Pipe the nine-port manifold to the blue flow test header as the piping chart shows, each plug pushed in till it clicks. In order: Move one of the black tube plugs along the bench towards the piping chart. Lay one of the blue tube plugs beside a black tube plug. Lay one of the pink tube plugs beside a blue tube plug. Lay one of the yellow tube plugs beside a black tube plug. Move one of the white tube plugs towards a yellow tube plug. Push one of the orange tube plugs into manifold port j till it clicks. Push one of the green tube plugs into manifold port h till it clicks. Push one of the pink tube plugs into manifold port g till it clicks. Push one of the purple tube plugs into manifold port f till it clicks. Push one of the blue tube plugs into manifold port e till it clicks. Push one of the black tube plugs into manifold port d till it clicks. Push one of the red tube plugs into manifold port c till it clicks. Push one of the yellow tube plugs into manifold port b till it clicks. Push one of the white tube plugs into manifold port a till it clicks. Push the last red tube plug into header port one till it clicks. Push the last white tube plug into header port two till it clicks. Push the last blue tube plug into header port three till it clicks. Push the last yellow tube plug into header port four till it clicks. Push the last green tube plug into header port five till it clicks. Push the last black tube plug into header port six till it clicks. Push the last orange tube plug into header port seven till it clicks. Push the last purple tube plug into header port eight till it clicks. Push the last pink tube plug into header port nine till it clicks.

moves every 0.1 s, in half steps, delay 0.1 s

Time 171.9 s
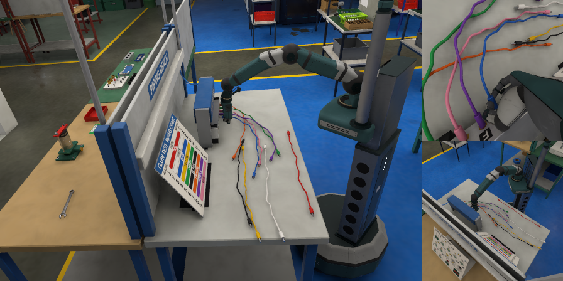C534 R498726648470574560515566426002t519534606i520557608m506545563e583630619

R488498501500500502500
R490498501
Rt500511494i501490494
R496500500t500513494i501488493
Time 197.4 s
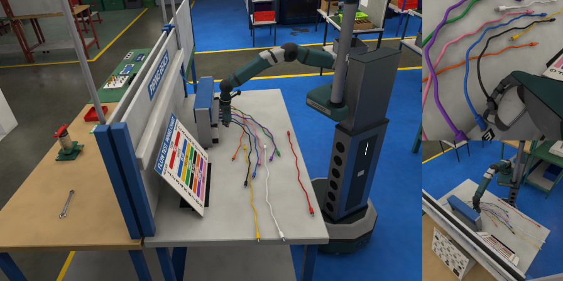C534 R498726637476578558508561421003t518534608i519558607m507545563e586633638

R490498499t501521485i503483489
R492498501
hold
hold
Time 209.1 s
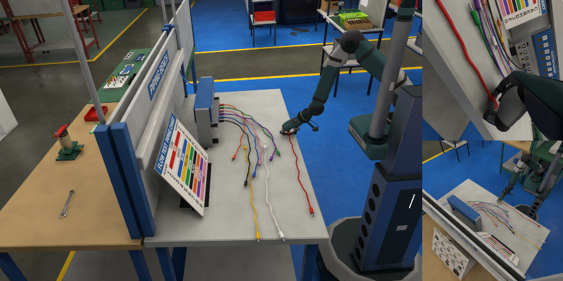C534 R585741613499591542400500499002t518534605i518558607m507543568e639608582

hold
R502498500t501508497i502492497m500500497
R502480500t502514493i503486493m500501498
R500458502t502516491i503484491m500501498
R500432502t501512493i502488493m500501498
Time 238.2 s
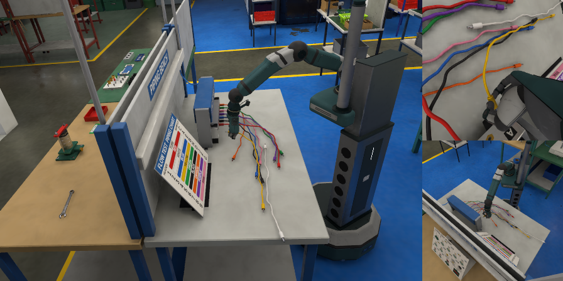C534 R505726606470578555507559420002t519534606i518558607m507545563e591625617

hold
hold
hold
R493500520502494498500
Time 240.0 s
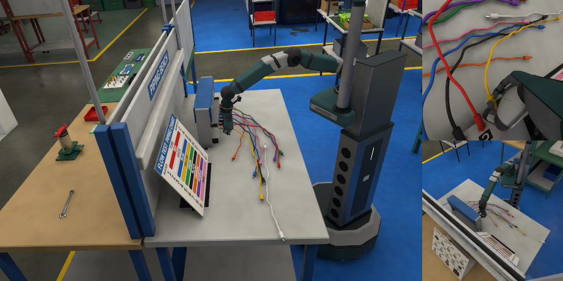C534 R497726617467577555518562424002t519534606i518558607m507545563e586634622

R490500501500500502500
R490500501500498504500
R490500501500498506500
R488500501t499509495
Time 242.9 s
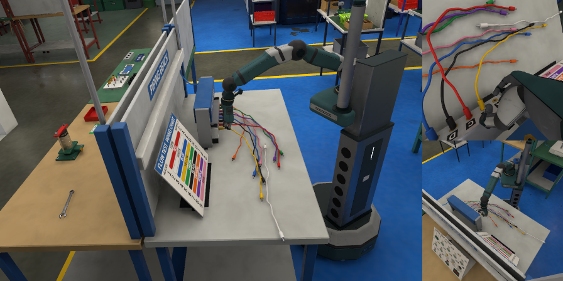C534 R499712612464576554511561421015t519526606i517568608m507543570e592622620

R517494485489530513500
R513498485487530515500t499500500
R513500485485530515500
R515500485485530515500m500500501
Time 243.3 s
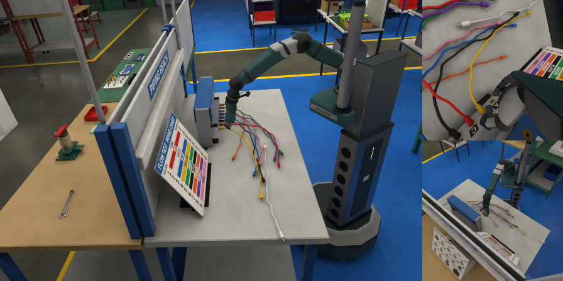C534 R502711609468577555486553416015t518526606i517568608m506543573e597615620

R515498487485530515500
R513498487483528515500
R513500487483528513500
R513500487481528513500
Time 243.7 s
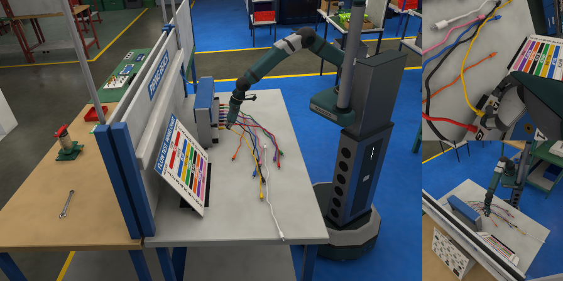C534 R505711606471581551464540416015t517526606i517568608m506543574e601610620

R515500487481528513500
R515498489479526513500
R515498489479526513500
R513498489479526513500
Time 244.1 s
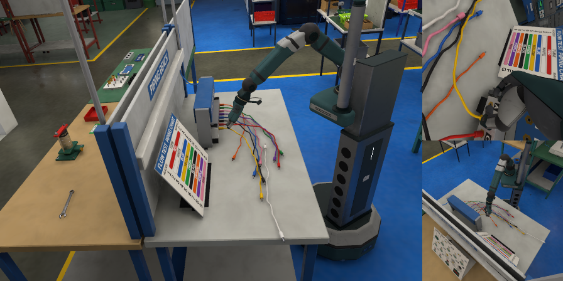C534 R508711604473585545444524421015t517526606i517568608m506543574e605606620

R515500489477524513500
R515500491477522513500
R513500491479520511500
R511500493483516509500
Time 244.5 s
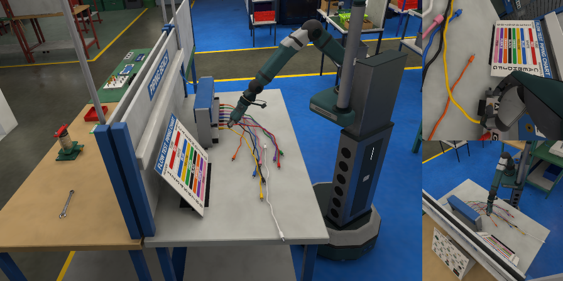C534 R510711601472589535430506429015t517526606i517568608m506543574e607603620

R508500495486512505500
R504500498492508503500
hold
R500500500500500500500
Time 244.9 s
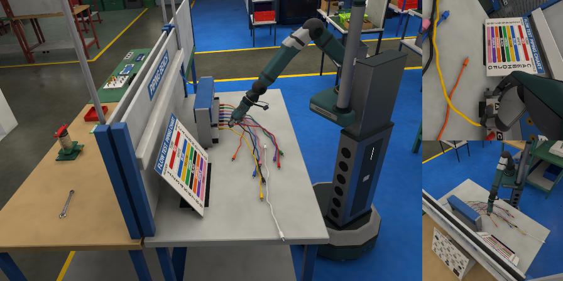C534 R511711601471591531426500433015t517526606i517568608m506543574e608602620

hold
hold
B496500496
B488500490
B479500482
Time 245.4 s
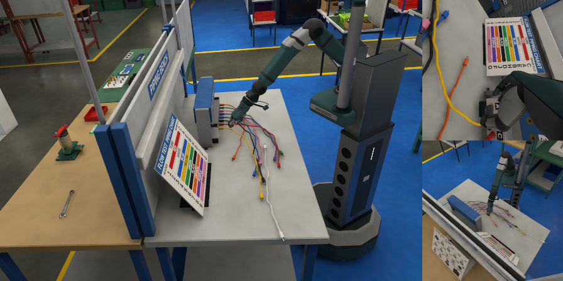C534 R512712601472591531425500434015t517526606i517568608m506543574e609602619

B470501475
R502498500 B462501468
B454502462
R502500500 B447502456
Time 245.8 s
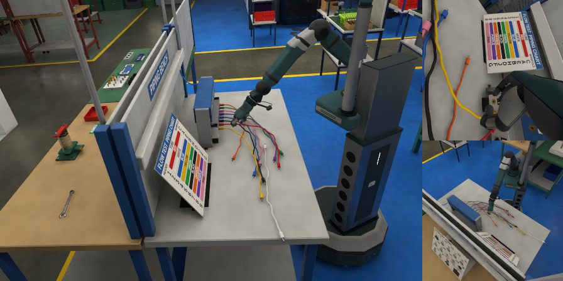C534 R518711602475591534419500441015t517526606i517568608m506543574e616602612

B441503451
B437503448
B432503444
B429504441
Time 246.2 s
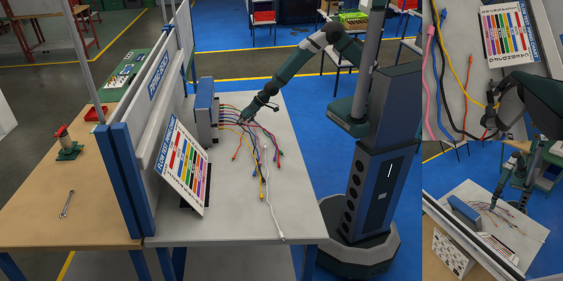C534 R528712602480591537411500454015t517526606i517568608m506543574e627602597

R500498500 B428504439
B427504439
B427504440
R500500498 B429504440
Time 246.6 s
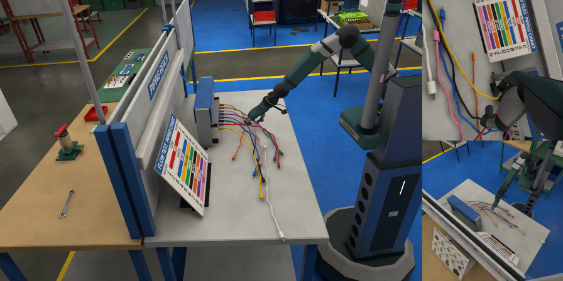C534 R539711600487591540404500470015t517526606i517568608m506543574e636602577

B431504442
B436504446
B441503451
B446503457
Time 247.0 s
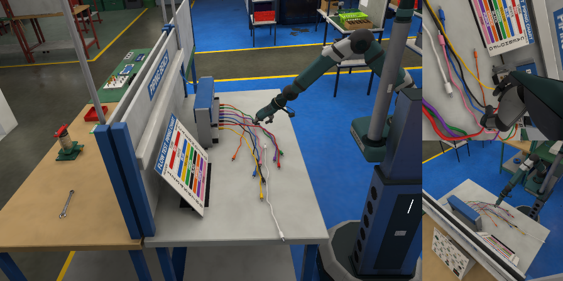C534 R549711597494591542401500486015t517526606i517568608m506543574e641602559

B452502461
R500500500 B459502467
B468501474
B477501481
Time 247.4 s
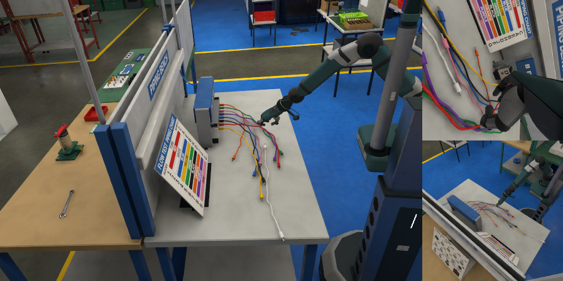C534 R555711594498591542400500497015t517526606i517568608m506543574e642602547

B485501488
R500500500
hold
hold
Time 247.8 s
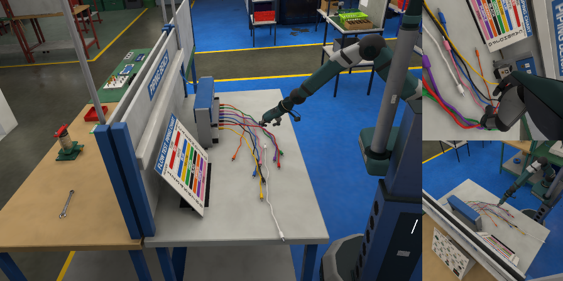C534 R556711592499591542400500498015t517526606i517568608m506543574e642602544

hold
hold
hold
hold
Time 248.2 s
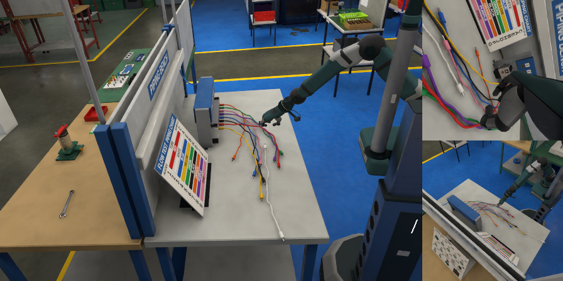C534 R556711593499591542400500498015t517526606i517568608m506543574e642602544

hold
hold
R498514502 B500500500
R496532504
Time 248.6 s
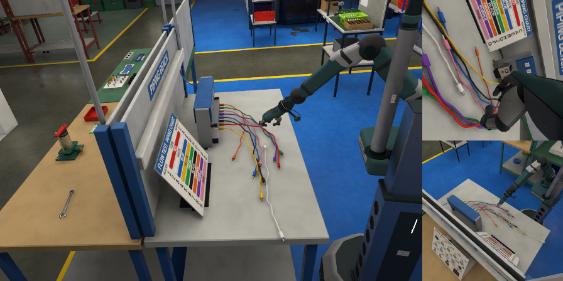C534 R556712593499591542400500499015t517526606i517568608m506543574e642603544

R494550506
R491558507
R492560505
R492552505
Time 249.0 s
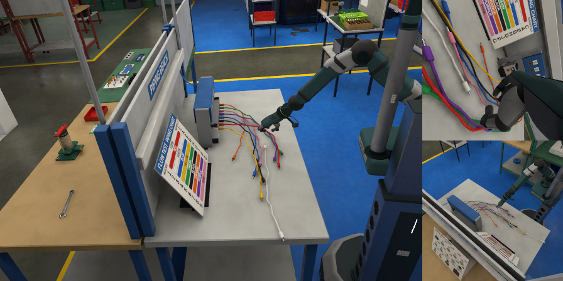C534 R554724594500591542400500499015t517526606i517568608m506543574e636610547

R494540504
R496528502
R498514500
R500504500
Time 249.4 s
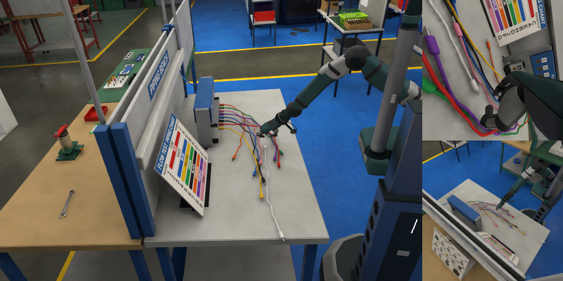C534 R553730595499591542400500499015t517526606i517568608m506543574e633614549

hold
hold
R493508480500496500500t500505500i500495500
R485514461500492500500
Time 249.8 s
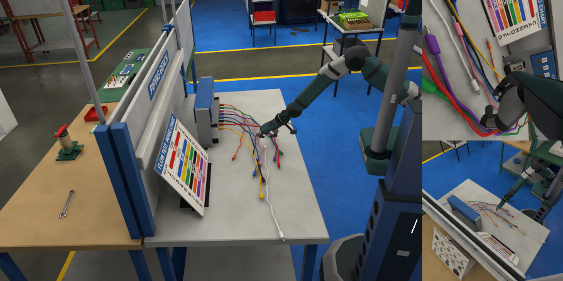C534 R553731594499591542400500498014t517526606i517567608m506543574e632614549

R481518451500490500500
R483520455500492500500t500500499i500498499
R490526469t500504498i501494497m500500498
R495528488t500499500i500498500m500501500
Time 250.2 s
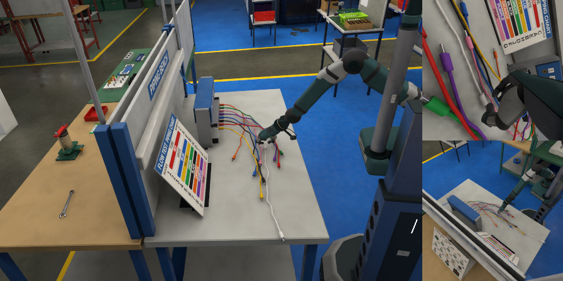C534 R549735585497591542400500492007t517531605i518563607m506543574e629617546

R498526496500500500500t501504499i501494499m500501498
R500520498t500499501i499502501m500500501
R500514498
R500508500m500500502
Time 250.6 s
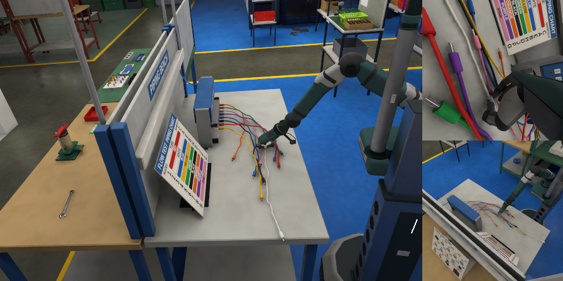C534 R549740585497591542400500492006t518532606i518562607m506543573e627620547

Ri500502501
hold
hold
R502502500t500504500i500496501
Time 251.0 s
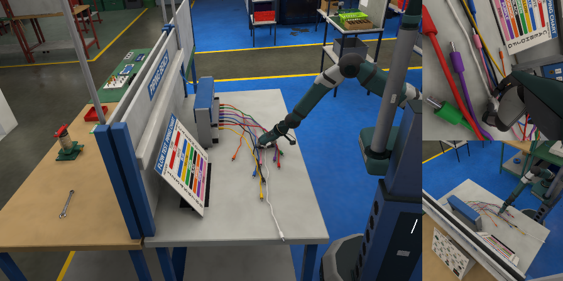C534 R549740585496591542400500492007t517531606i518562607m506543574e627620547

hold
R502504500t500504500i500495500
Rt500501500i500499499
Rt501501499i501497498m500500499
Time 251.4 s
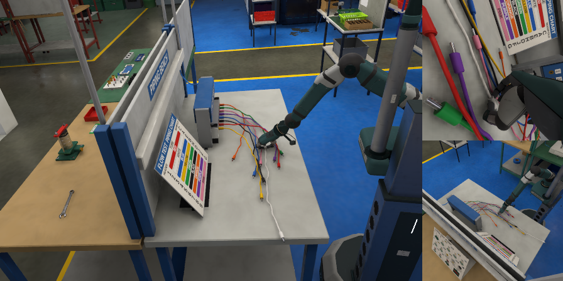C534 R549740585496591542400499492003t517534607i518560608m506543574e627620546

Rt501504497i501494497m500500497
Rt501506497i502492497
Rm500500497
Rm500500497
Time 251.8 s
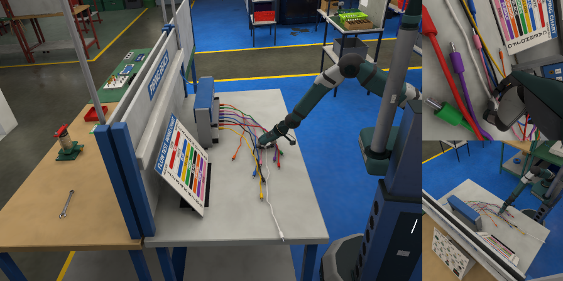C534 R549740585496591542400499492002t518534606i519559607m506544571e627620547

Rm500500497
Rt500507497m500500497
Rm500500497
hold
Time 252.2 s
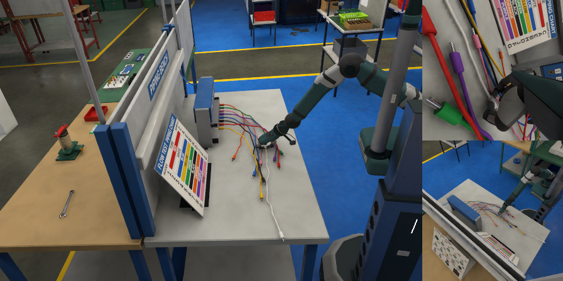C534 R549740585496591542400499492002t518534606i519559607m506544567e627620547

Rm500500497
hold
R502506500t501506497
Rt501502499i500499499m500500503
R502508500t500497500i499504500m500500506
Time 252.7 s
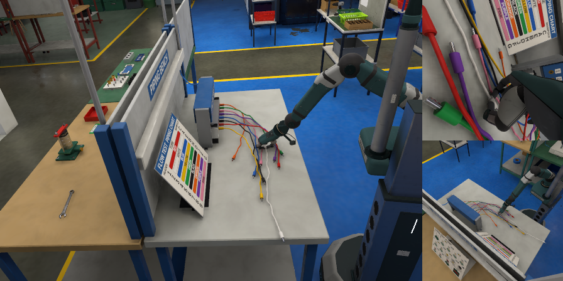C534 R549740585496591542400499492002t518534606i519559607m506544565e627620547

Rt500496501i499506501m500500506
R502508500t500495502i499506502m500500506
Rt500497500i499506502m500500502
Ri498505502m500500502
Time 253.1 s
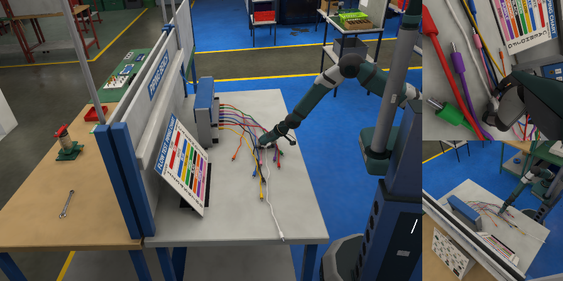C534 R549740584496591542400499492008t517530607i518562607m506543572e627620547

Rm500500502
Ri499504502
Rt500504500i500497501
Rt500505500
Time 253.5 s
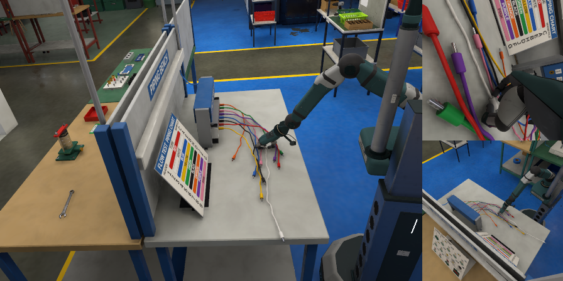C534 R549740584496591542400499492009t518530606i518564607m506543574e627620546

Ri500496501
Rt500503500i500496501
Ri500496500
Rt500498500i500499500
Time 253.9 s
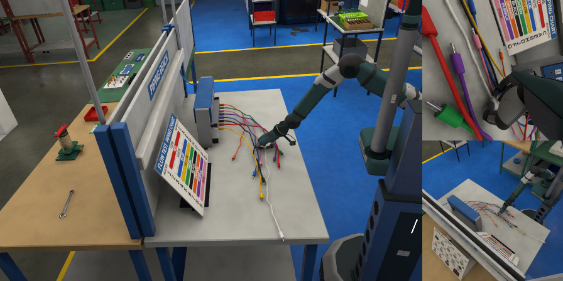C534 R549740584496591542400499492003t517534607i518561608m506543574e627620546

Rt501500498i501496498m500500499
Rt501504497i501494497m500500497
Rt500506497i501492497
Rm500500497
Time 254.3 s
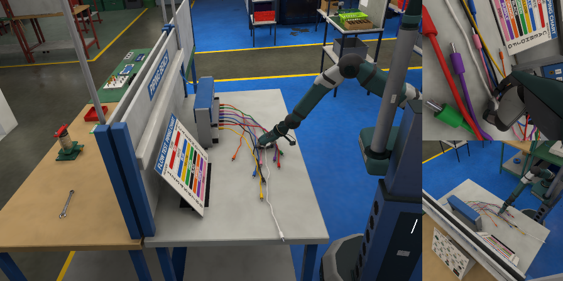C534 R549740584496591542400499492002t518534605i518559606m506543572e627620546

Rt500505498m500500497
Rm500500497
Rt501506498m500500497
Rm500500497
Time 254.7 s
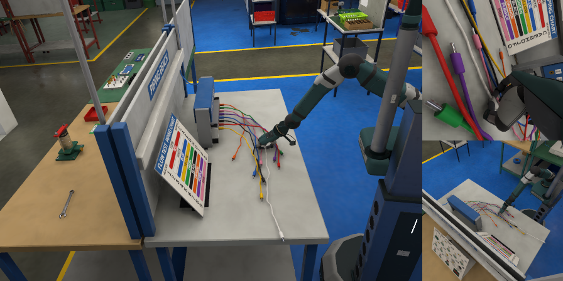C534 R549740584496591542400499492002t518535606i518559607m506543568e627620546

hold
Ri501493498m500500497
hold
R504496504t501511494i502489495m500501498
R504476504t502518490i504483490
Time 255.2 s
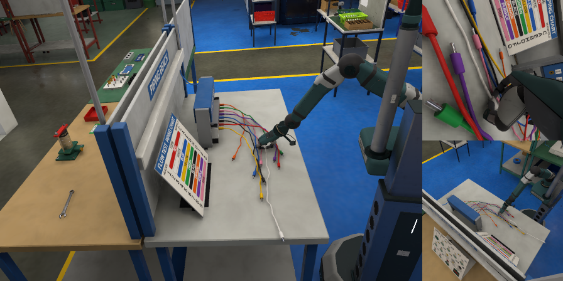C534 R549740584496591542400499492002t518535606i518559607m506543564e627620546

R504448502t502519489i504482489m500501499
R502420500t502520488
R500406500i504482488
R500410502
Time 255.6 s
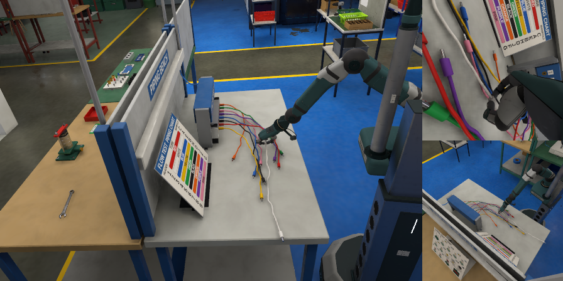C534 R549728585496591542400500492001t518535606i518558607m506544563e633611544

R500420502
R500434502
R502456500
R500480500
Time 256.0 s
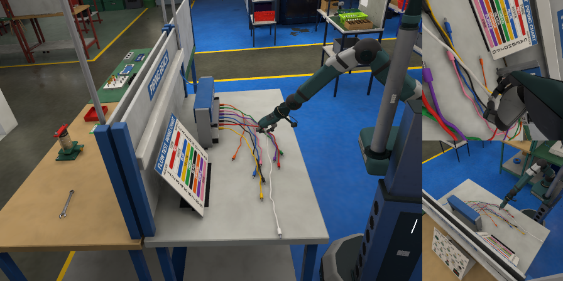C534 R549713585496591542400500492001t518535606i518558607m506544563e639604541

hold
hold
hold
B502500502
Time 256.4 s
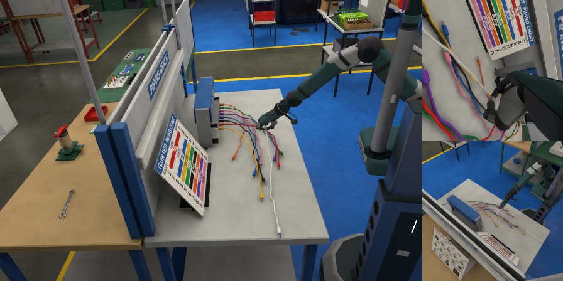C534 R549711585497591542400500492001t518535606i518558607m506544563e639603541

B508500508
B517500517
B527501526
B536501534
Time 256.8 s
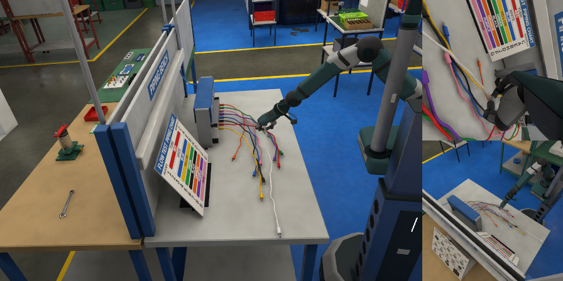C534 R547711584495591542401500489001t518535606i518558607m506544563e639603545

R500500500 B544502542
R500500500 B551502549
B557503555
R500500500500500500500 B562503560
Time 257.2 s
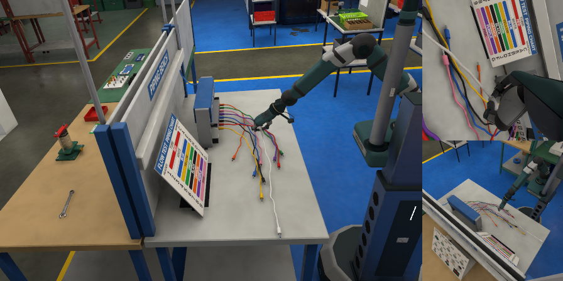C534 R541711584490591541403500476001t518535606i518558607m506544563e636603558

B566504565
R498500498 B569504568
B572505570
B573505571
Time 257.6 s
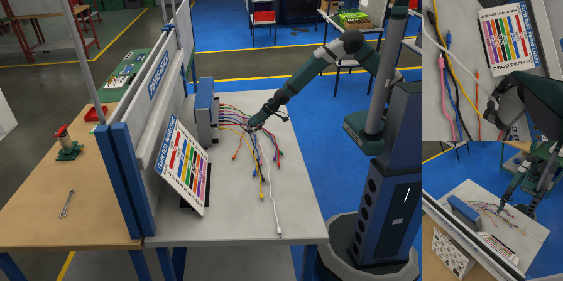C534 R531711581482591538409500458001t518535606i518558607m506544563e629603574

B572505569
B570504567
B566504564
B562504561
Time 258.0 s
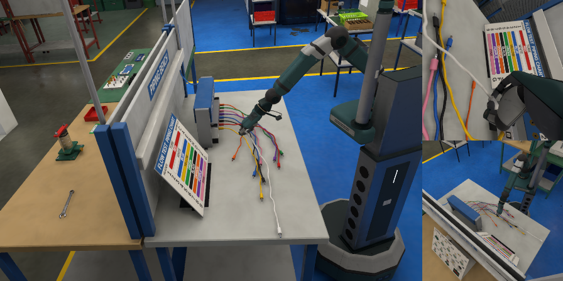C534 R521711578475591534420500440001t518535606i518558607m506544563e619604590

B557504556
B551503549
B543502540
R502500500 B535502533
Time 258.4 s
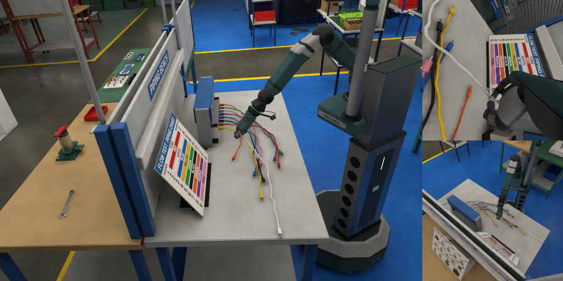C534 R514711572470591529431500428001t518535606i518558607m506544563e610604600

B526501525
B517501516
R500498502 B508501507
hold
